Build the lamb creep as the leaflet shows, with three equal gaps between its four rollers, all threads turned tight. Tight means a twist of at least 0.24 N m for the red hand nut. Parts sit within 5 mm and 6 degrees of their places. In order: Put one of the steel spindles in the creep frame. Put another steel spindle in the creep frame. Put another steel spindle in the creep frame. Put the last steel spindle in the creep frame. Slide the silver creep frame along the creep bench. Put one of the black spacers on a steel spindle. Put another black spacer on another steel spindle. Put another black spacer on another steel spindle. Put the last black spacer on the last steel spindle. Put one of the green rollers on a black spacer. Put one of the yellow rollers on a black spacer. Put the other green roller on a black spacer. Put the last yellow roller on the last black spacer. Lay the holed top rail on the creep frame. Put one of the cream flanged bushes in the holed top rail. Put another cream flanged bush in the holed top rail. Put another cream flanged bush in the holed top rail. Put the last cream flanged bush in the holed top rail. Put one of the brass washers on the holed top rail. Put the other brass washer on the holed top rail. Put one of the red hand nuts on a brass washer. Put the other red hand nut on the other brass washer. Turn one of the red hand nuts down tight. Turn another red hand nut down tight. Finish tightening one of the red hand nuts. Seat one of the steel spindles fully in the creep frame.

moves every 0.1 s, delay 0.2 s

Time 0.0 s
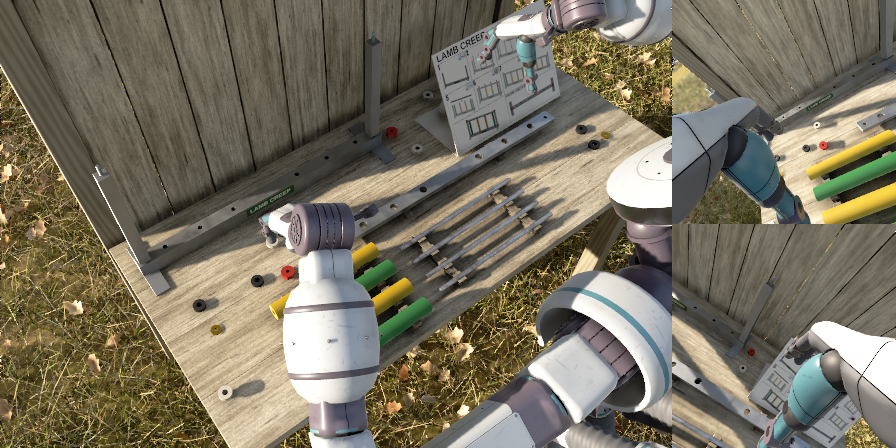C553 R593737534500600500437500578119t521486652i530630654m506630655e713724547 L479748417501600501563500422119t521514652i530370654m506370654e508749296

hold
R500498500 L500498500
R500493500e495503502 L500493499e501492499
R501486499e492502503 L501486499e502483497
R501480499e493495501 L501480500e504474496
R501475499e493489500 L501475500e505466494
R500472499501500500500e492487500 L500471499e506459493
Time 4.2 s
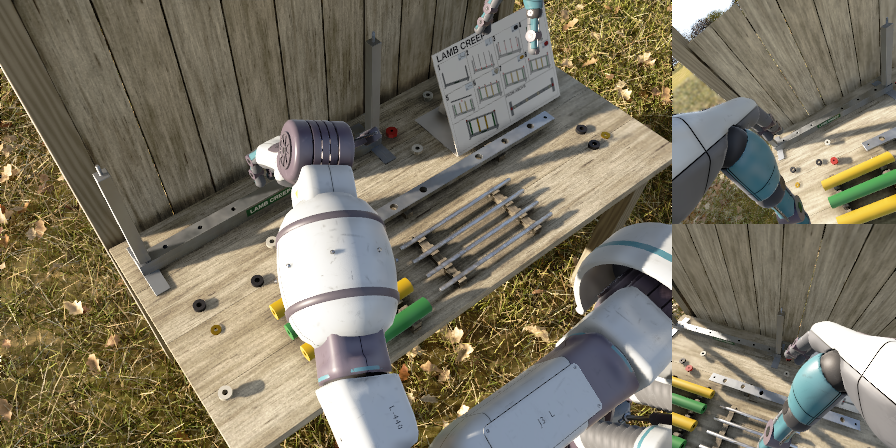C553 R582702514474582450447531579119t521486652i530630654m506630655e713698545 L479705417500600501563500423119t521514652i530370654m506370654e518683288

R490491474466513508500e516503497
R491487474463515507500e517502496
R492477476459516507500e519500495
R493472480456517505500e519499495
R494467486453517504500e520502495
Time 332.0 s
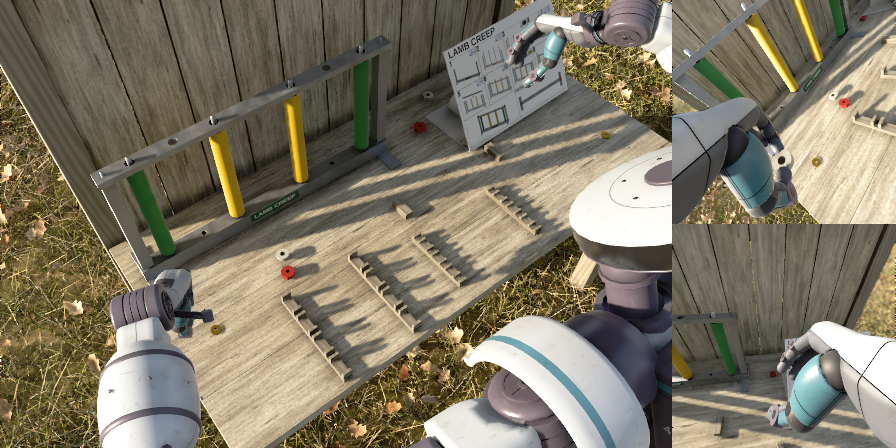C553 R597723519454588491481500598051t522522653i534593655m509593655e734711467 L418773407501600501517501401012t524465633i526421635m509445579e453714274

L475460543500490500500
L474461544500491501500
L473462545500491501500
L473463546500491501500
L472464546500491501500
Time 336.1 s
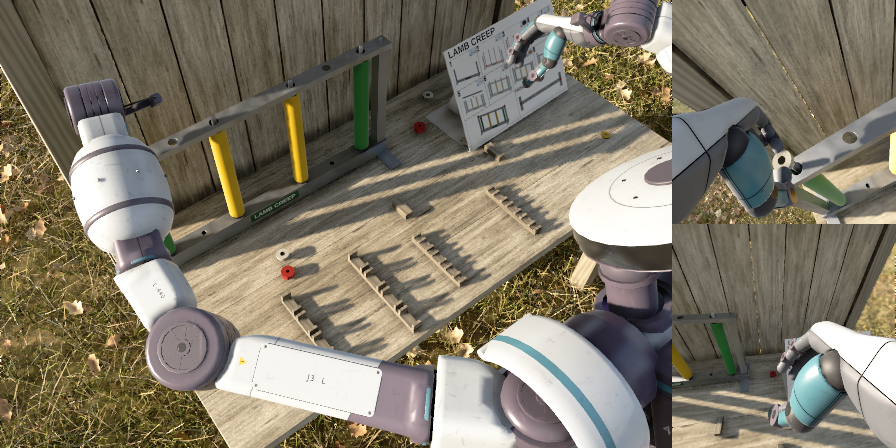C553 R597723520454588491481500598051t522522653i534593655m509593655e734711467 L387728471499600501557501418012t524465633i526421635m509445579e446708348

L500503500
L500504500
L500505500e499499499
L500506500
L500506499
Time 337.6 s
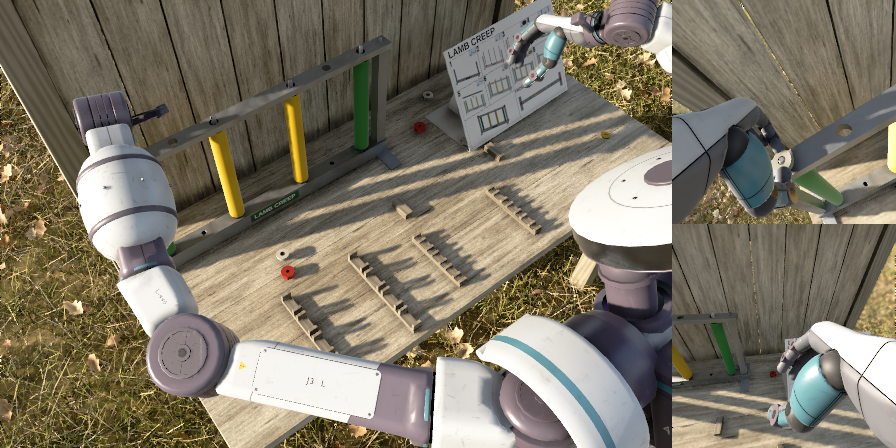C553 R597723520454588491481500598051t522522653i534593655m509593655e734711467 L387735471499600501557501418012t524465633i526421635m509445579e446711346

hold
Lt501495498i501506497
Lt500498499i500502499
Lt500501500i500499500
hold
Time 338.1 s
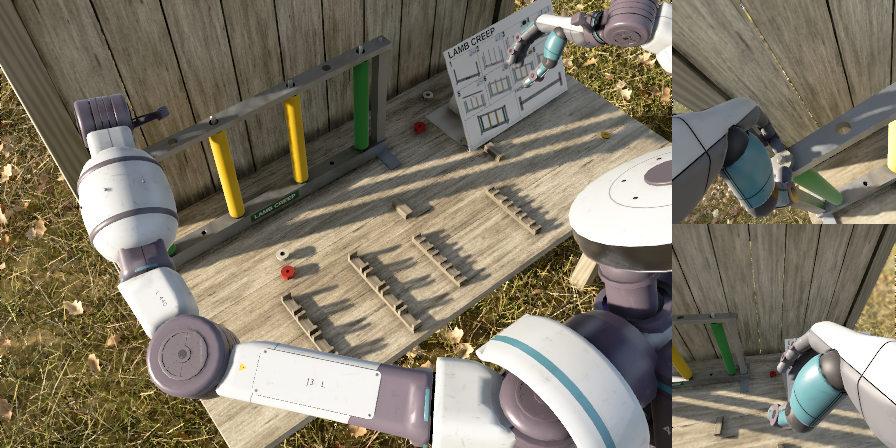C553 R597723520454588491481500598051t522522653i534593655m509593655e734711467 L387736470499600501557501418013t525465633i526421635m509444578e446711346

L499500500t500501500
Lt500501500i500499500
Lt500504500i500497500
Lt500508500i499492500m500501504
Li499492500m500502509
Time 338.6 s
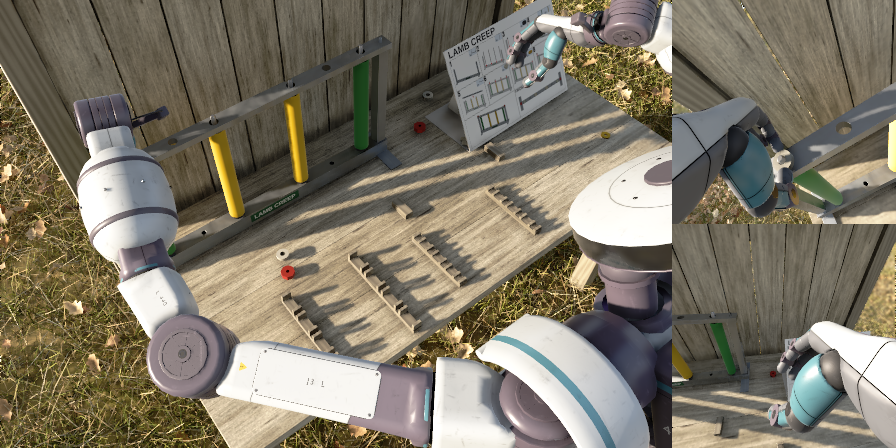C553 R597723520454588491481500598051t522522653i534593655m509593655e734711467 L387736471499600501557501418018t525469633i526417635m509444578e446711346

Lt499503500i499495500m500502509
Lt499499500m500501509
Lm500500506
hold
Lm500499502
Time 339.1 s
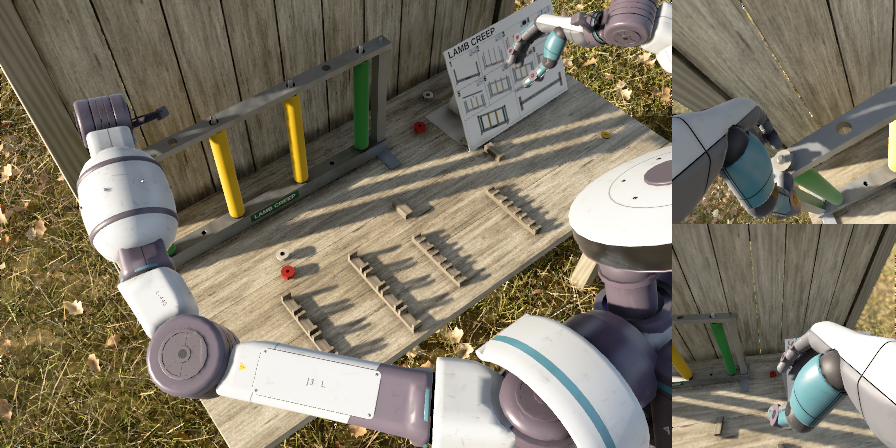C553 R597723520454588491481500598051t522522653i534593655m509593655e734711467 L387736471499600501557501418024t524473634i525411635m509446591e446711346

L500498500
L500494500
L500489500
L501484500
L501480500
L506479497500498500500
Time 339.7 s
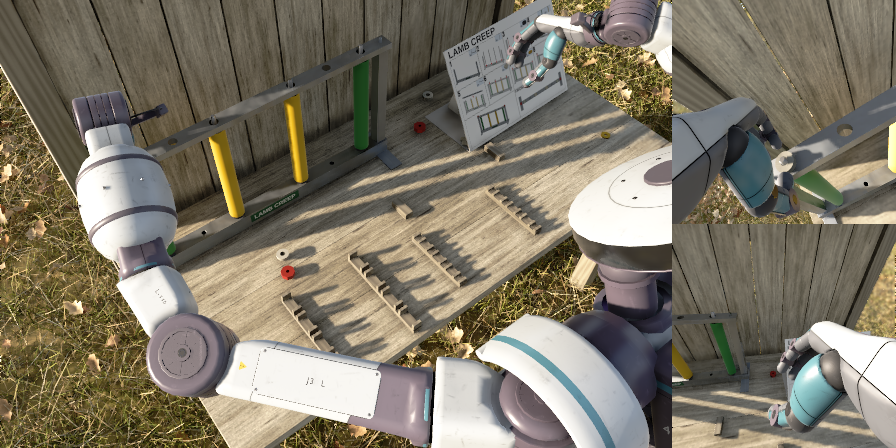C553 R597723520454588491481500598051t522522653i534593655m509593655e734711467 L387732470499600501557501418024t524473633i525411635m509446592e446710347

L515484493500496500500e497492488
L530503485500493500500e494501471
L544522477500489500500
L551535473499487499500
L553537474500487499500
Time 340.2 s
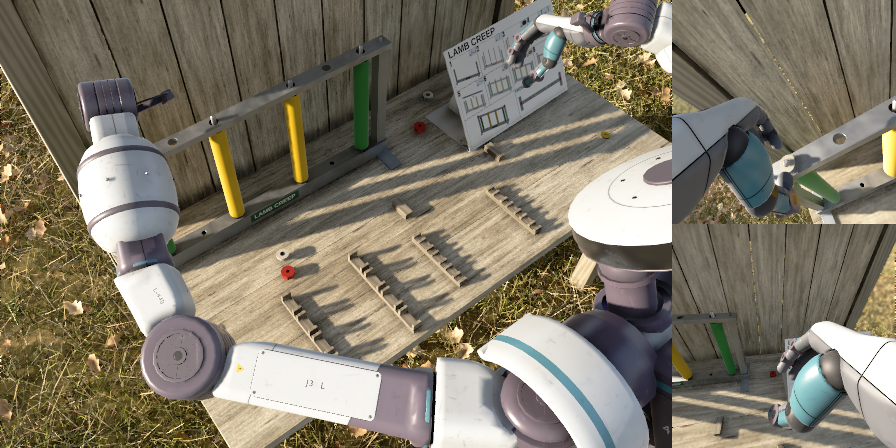C553 R597723520453588491481500598051t522522653i534593655m509593655e734711467 L396729466499600501563501422024t524473633i525411635m509446592e444709337

L552540477500488499500
L551543480499487499500e500514477
L548546484499487499500e501514487
L545550488499487499500e501515493
L541556493499487499500e502520503
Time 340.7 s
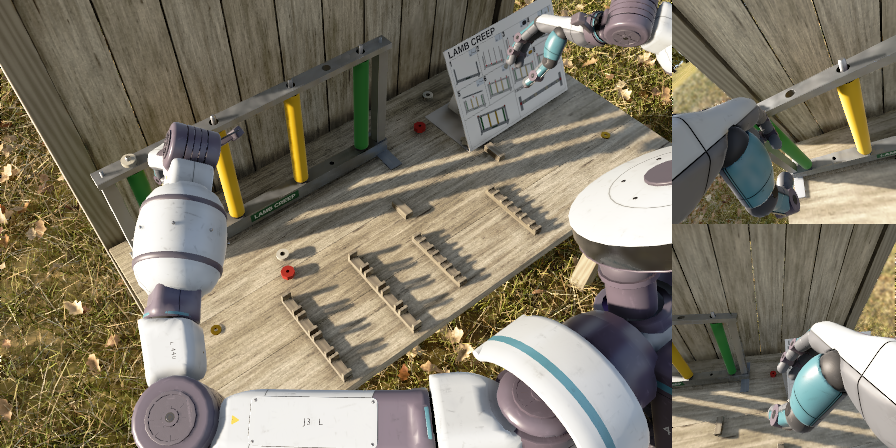C553 R597723520453588491481500598051t522522653i534593655m509593655e734711467 L423749454499600501579502439024t524473633i525411635m509446592e444718322

L537558497499487499500e503522509
L533560502499488499500
L529561505499488499500
L527563508499488500500e508530525
L525563510500488500500e510530526
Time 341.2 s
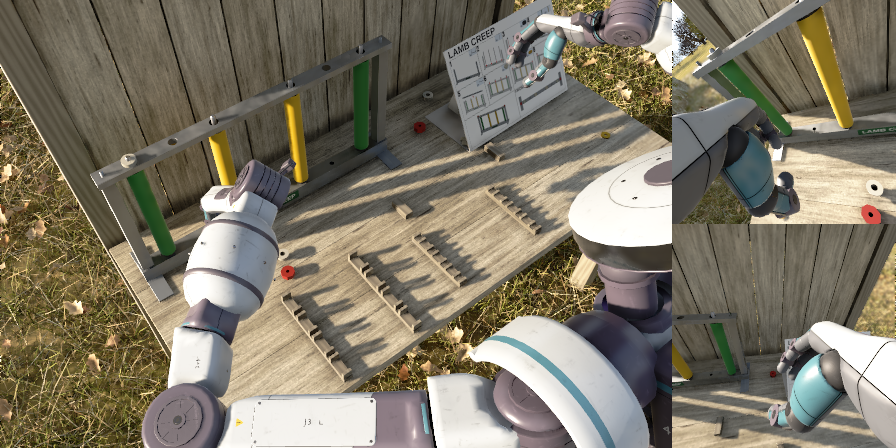C553 R597723520454588491481500598051t522522653i534593655m509593655e734711467 L443782453500600501592500461024t524473633i525411635m509446592e446730327

L524563511500489500500e512531527
L523561511500489500500e514533528
L519552514500492500500e514529528
L514539516500495500500e512522525
L508524516500497501500e510514521
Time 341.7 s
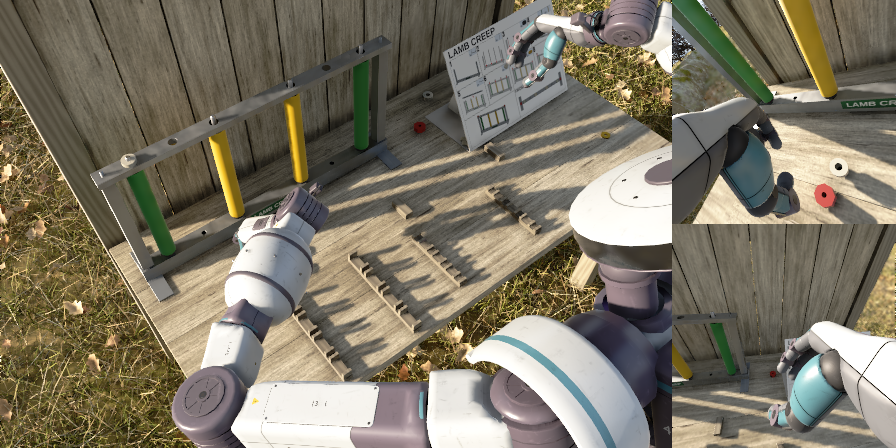C553 R597724520454588491481500598051t522522653i534593655m509593655e734711467 L455813459500600500598500480024t524473633i525411635m509446592e452746341

L505515513e507508515
L502506508
hold
hold
hold
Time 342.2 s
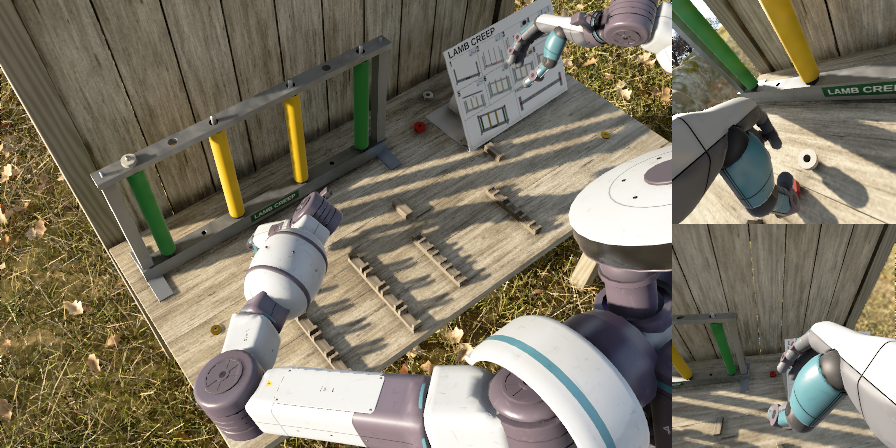C553 R597723520454588491481500598051t522522653i534593655m509593655e734711467 L457820464500600500598500482024t524473633i525411635m509446592e455750348

hold
hold
L500499501
hold
hold
hold
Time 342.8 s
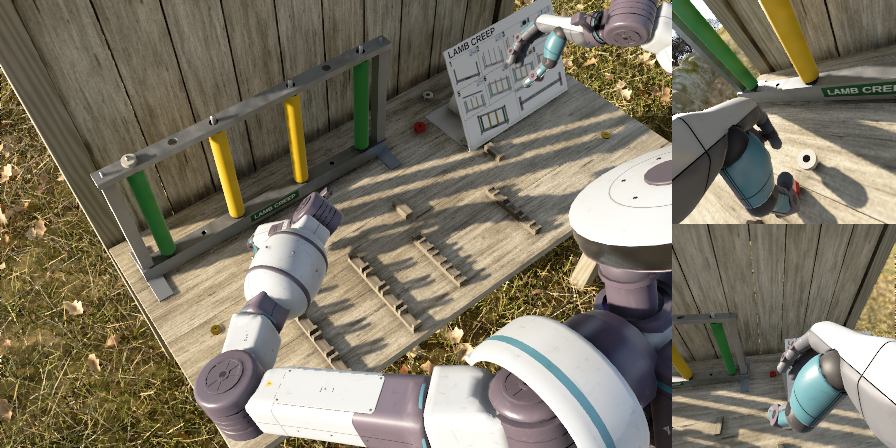C553 R597723520454588491481500598051t522522653i534593655m509593655e734711467 L457820464499600500598501482024t524473633i525411635m509446592e455750348

L502505506
L503511512
L504516516
L502517515
L502515511
L501512505
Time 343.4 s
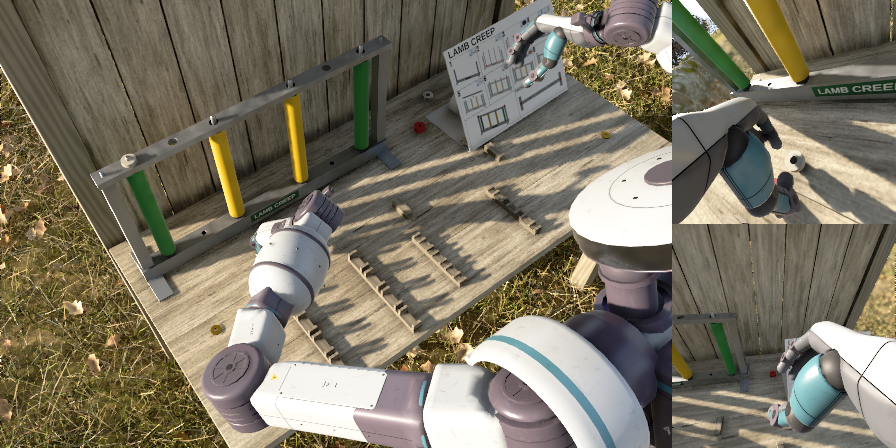C553 R597723520454588491481500598051t522522653i534593655m509593655e734711467 L459825470500600500598500482024t524473633i525411635m509446592e458753353

hold
L500502500
hold
hold
Lt500498500i500502500
Lt500495500i500505500
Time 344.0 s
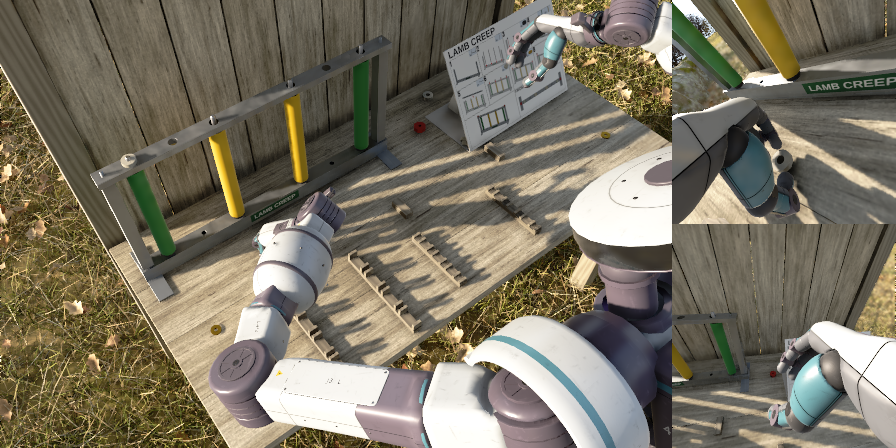C553 R597723520454588491481500598051t522522653i534593655m509593655e734711467 L459828472499600500598501482023t524472634i525412635m509446592e459755355

Li501505500
Li501505500
Lt500498500i501505500
Li500505500
Lt500498500i500505500
Lt500501499i500501499
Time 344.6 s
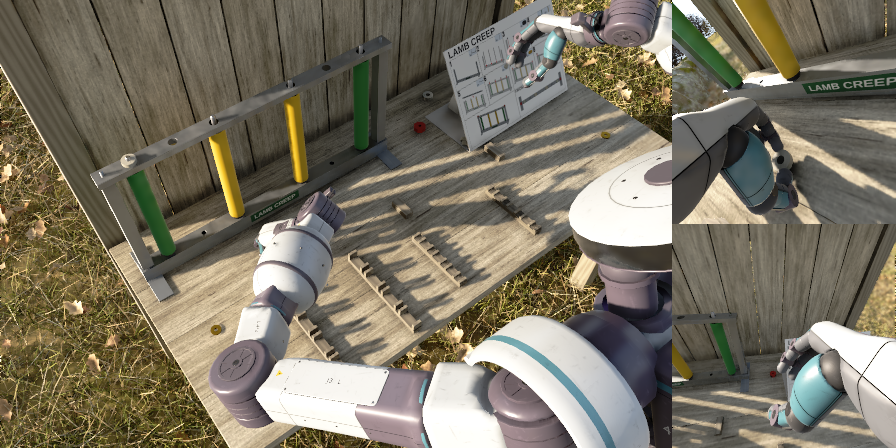C553 R597723520454588491481500598051t522522653i534593655m509593655e734711467 L459828472499600500598501482014t524467634i526420636m509446592e459755355

Lt501497498i501503498m500500498
Lt501494497i501506497m500501496
L500498500t501492497i501507497
L500487500t500493498i501508497m500500496
L499473500500501500500t500493498i501509497m500500496e493486498
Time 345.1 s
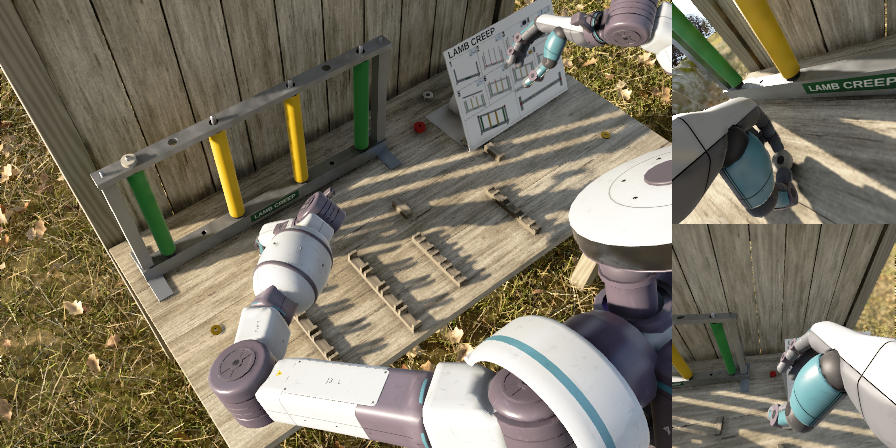C553 R597723520454588491481500598051t522522653i534593655m509593655e734711467 L459828472499600500598501482012t525466632i526421635m509446589e459755355

L498455499500503500500m500500496e489477496
L497442498500505500500m500500496e487472493
L496435497500507499500e486470489
L494435496500509499500m500500496e486470487
L492436495499511500500e486469486
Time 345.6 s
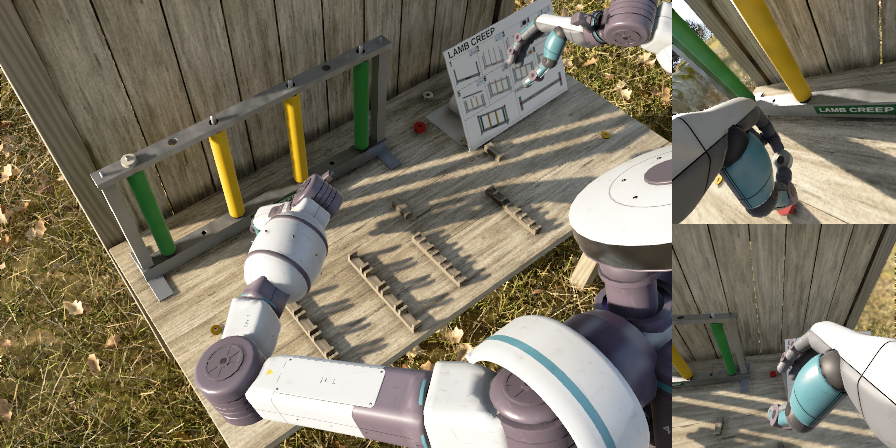C553 R597723520453588491481500598051t522522653i534593655m509593655e734711467 L458805471499600501597501476012t524465633i526421635m509446583e453744351

L492436496499512500500e488469487
L491436498500512499500m500499498e490470488
L488436500500513499500e491470488
L485438503500513500500e493471492
L481439508500514500500e495473497
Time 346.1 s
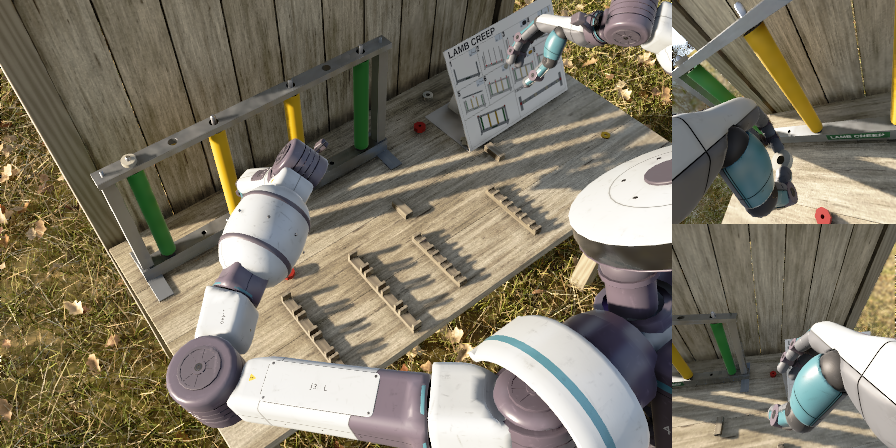C553 R597723520453588491481500598051t522522653i534593655m509593655e734711467 L454772469500600501590501456012t524465633i526421635m509445579e447728344

L477442515500514500500e497474503
L473446521500514499500e499476509
L469450527500514499500e501477514
L466455531500515500500
L463459533501515501500
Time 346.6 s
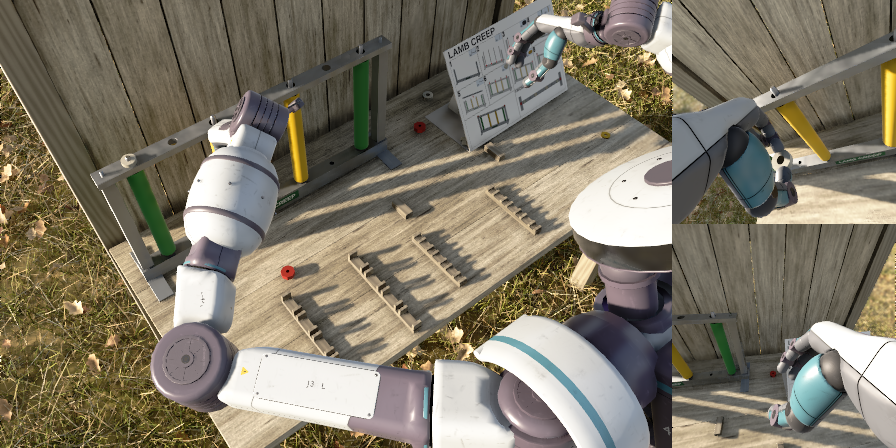C553 R597723520454588491481500598051t522522653i534593655m509593655e734711467 L441742477500600500576500435012t524465633i526421635m509445579e446715347

L463463534501514500500
L467470530501511500500
L474480525501509501500
L484496515501506501500
L493508506
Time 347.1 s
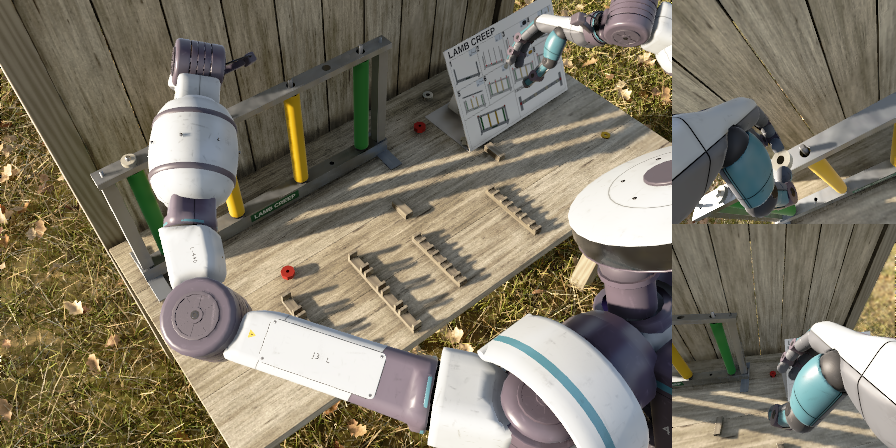C553 R597723520454588491481500598051t522522653i534593655m509593655e734712467 L423724494500600500557500418012t524465633i526421635m509445579e450707362

L498511501
hold
hold
hold
hold
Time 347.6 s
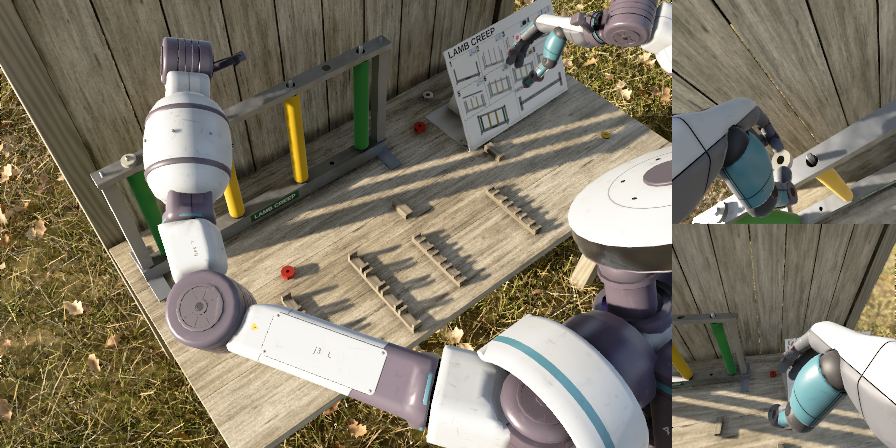C553 R597723520454588491481500598051t522522653i534593655m509593655e734711467 L422726494500600501557501418012t524465633i526421635m509445579e451708363

hold
hold
L499501500
hold
hold
hold
